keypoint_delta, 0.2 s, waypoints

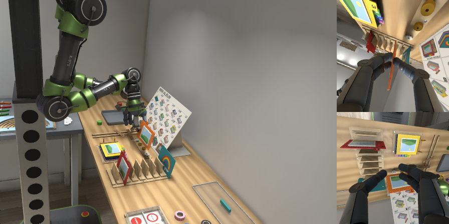R -103 594 1193, -9 97 23, -53 -25 81, 25, tips 0 -22 146, 12 20 147, -12 21 147. L -67 696 1371, 17 57 -80, 86 30 40, 0, tips 0 7 144, 12 -7 146, -12 -7 146. Base. Camera 1629, 5 39 92, 99 -12 0

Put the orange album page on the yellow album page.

R500500500503501496498499503t500500500i500500500m500500500 L488508507478496491474484489t500492497i500507497m500507497 B500500500
